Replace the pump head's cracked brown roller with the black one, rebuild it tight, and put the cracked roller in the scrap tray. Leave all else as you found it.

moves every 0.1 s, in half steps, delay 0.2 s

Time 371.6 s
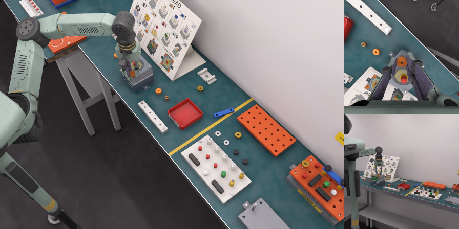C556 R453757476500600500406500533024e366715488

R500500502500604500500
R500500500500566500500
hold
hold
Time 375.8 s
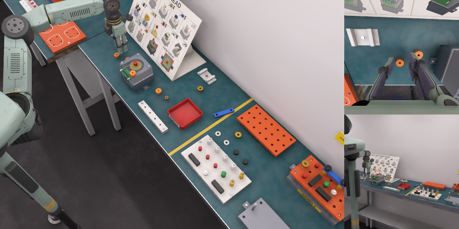C556 R434771527500600500559500419036e354709486

R480498491e475510498
R489500496e482520503
R496502499500500500500e493518505
hold
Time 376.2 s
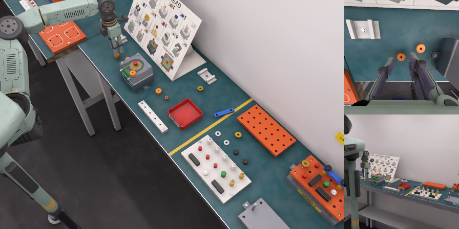C556 R429771525500600500559500419036e348709485

hold
hold
R500514500
R498528500
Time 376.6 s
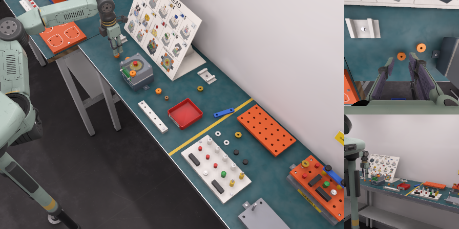C556 R429771525500600500559500419036e347712485

R498536500
R500534500
R500528500
R500520500
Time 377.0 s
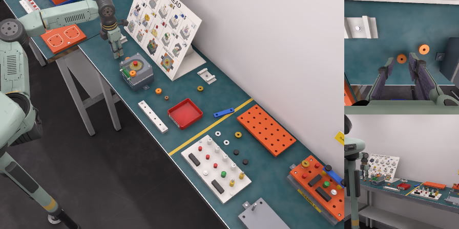C556 R429777525500600500559500419036e347714486

R500510500
hold
hold
R500500500500500500486
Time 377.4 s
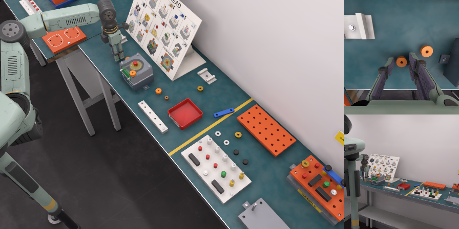C556 R429781525500600500559500419036e347716487

hold
hold
hold
hold
hold
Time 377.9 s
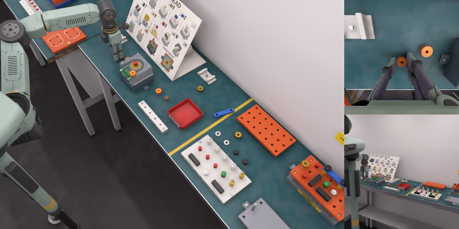C556 R429781525500600500559500419024e347716487

R500496500
R500480500
R500460500500494500500
R500434500500466500500
R502414500500434500500e510456486
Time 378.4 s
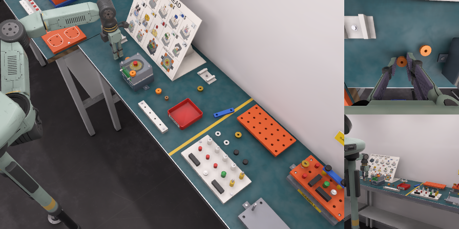C556 R429778525500600500559500419024e347715486

R504406497500414500500e511468490
R509406492500402500500e518462489
R524420484500398500500e527472494
R538436474500398502500e538476496
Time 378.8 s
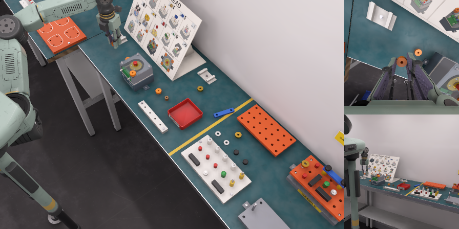C556 R429759525500600500592500460024e348707484

R553458463498396502500e544484499
R565476453500398500500e549490500
R576490445500400500500e555500503
R580500442500402500500e559502503
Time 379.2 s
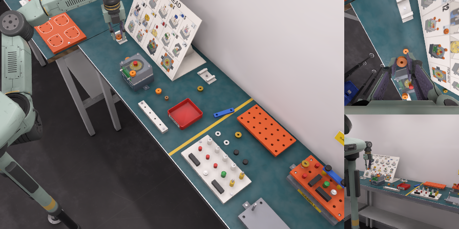C556 R439746518500600500593500537024e356702483

R569514450500406500500e550496498
R551526463500416500500e536494496
R527530481500444498500
R507528495500474498500
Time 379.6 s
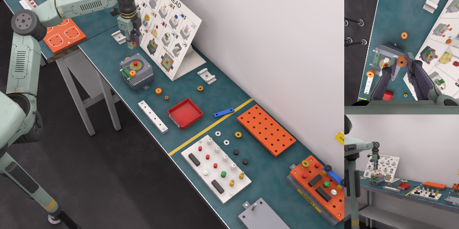C556 R454748507499600500546500589024e368701483

R500518500500492500500
R500508500500498500500
hold
hold
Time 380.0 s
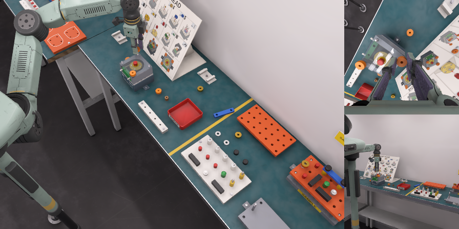C556 R457753505499600500528500596024e370701483

hold
R500506500500498500494
R500510498
R498512498
R498510500
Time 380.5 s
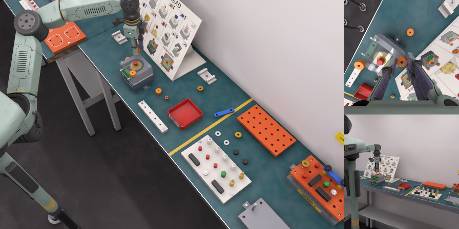C556 R457754505500600500527500596024e370701483

R500510500
R500512500500508500500
R500508500500546500500
R498506500498586500500
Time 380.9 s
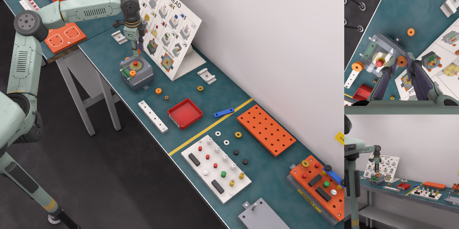C556 R457756505500600500528500596024e369702483

R498506500498604500500
R500506500500606500500
R500506500500610500500
R500506500500612500500
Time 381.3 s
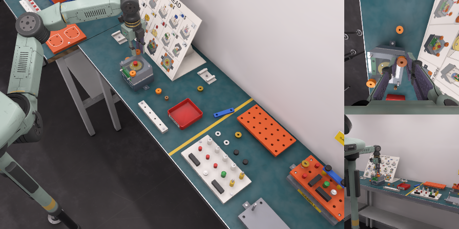C556 R457756505500600500579500562024e369706485

R500506500500610500500
R500506500498610500500
R500506500498610500500
R500506500500610500500
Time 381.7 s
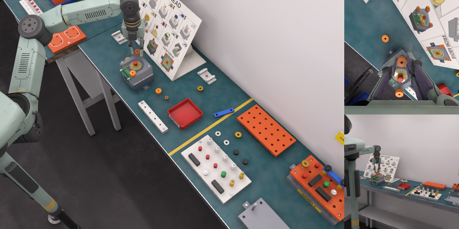C556 R457756505500600500599500484024e369710487

R500506500500608500500
R500506500500610500500
R500506498500610500500e498508502
R500506498498608500500e500500500
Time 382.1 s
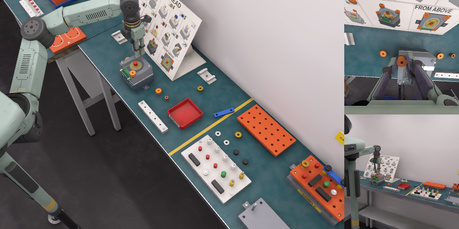C556 R457756505500600500556500417023e370714488

R500506498498608500500
R498506498500610500500
R498506498500608500500e498500500
R498506498500608502500e500490498
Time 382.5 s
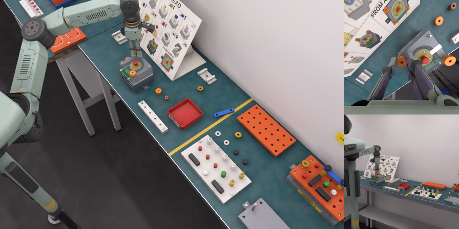C556 R457756505500600500477500403023e370715488

R498506498500608502500
R498506498500608500500
R498506498500608500500e500500500
R498506498500610502500e497490496
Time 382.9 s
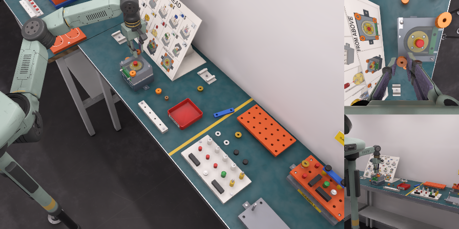C556 R457756505500600500413500450023e370715488

R498506500500606502500
R498506500500608500500
R498506500500608500500
R498506500500600502500
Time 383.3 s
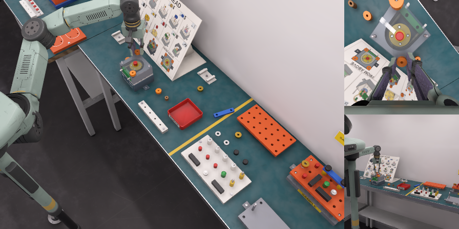C556 R457756505501600500405500530023e370715488

R498506500500562502500
R498506500500524500500
hold
hold
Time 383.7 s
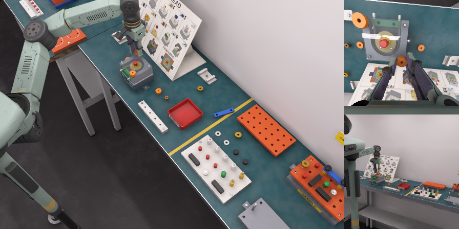C556 R457756505500600500437500577023e371718489

R498506500498500502510
R498506500498500502509
hold
hold
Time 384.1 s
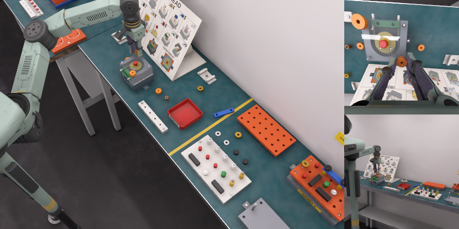C556 R457757505500600500437500578026e371718489

R500498500500492500500e500490498
R500498500500454500500e492464491
R500498502502414500500
R500498500502396500500
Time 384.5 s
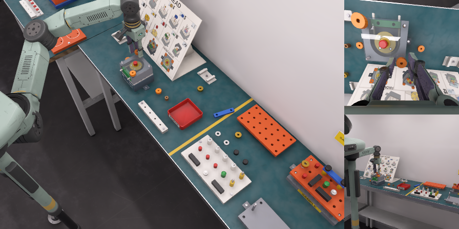C556 R456757505500600499432500573033e371718489

R500500500500394500500
R500500500500392500500
R500498500500392500500
R500500500500394500500
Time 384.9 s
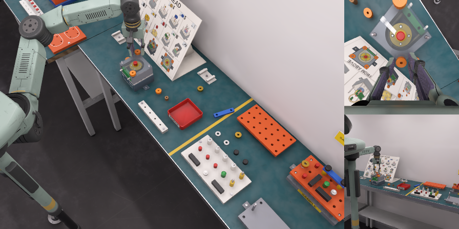C556 R456757505500600500400500503033e369711487

R500500500500392500500
R500500500500394500500
R500498500500394498500
R500500500500396500500e497494496
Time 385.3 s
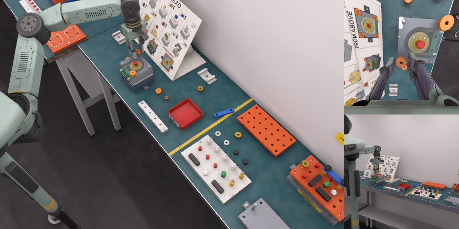C556 R456757505499600500429500429033e369707485

R500500500500394500500e500502500
R500500500500392500500e501510504
R500498500500392500500
R500500500500394500500e500502502
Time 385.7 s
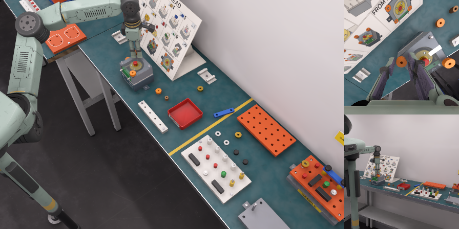C556 R456756505500600500503500400033e369705484

R500500500500392500500e501506504
R500500500500392500500
R500500500500392500500e502502502
R500498500500394500500
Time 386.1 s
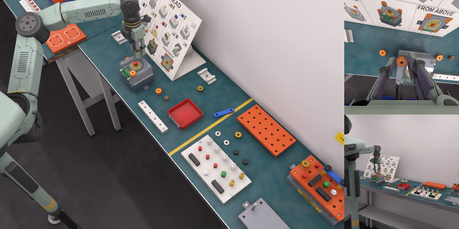C556 R457756505500600500575500434033e369706485

R500500500500392500500e501490496
R500500500500394502500e502506502
R500500500500392500500
R500500502500392500500e500496498
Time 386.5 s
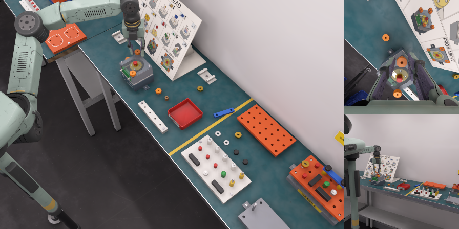C556 R456756505500600500600500510033e369704484

R500498500500394500500e500506502
R500500498500392500500
R500500500500400500500
R500498500500438500500
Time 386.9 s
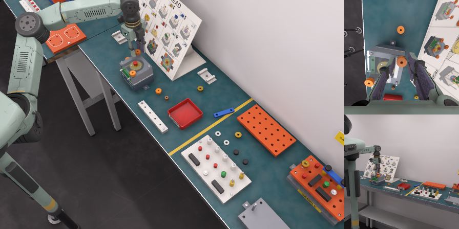C556 R457756505500600500561500579033e369705485

hold
hold
R500500500500500500500
hold
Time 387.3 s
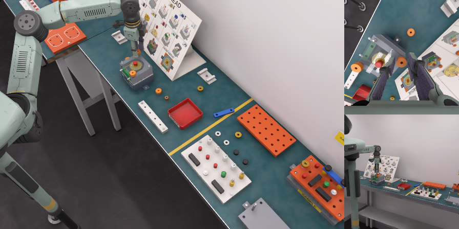C556 R456756505500600500527500596033e369702483

hold
R500500500500500500482
hold
hold
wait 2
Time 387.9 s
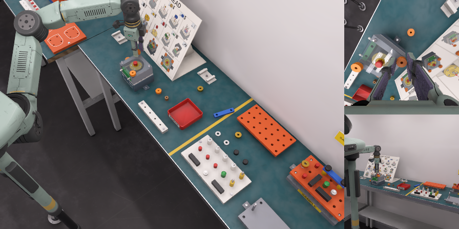C556 R456756505500600500527500596024e369702483

hold
hold
hold
R500500500500508500500
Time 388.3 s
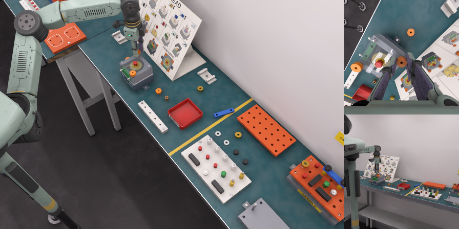C556 R456756505500600500527500596023e369702483

R500500500500546500500e499518508
R500500500500586500500
R500500500500604500500
R500500500500606500500
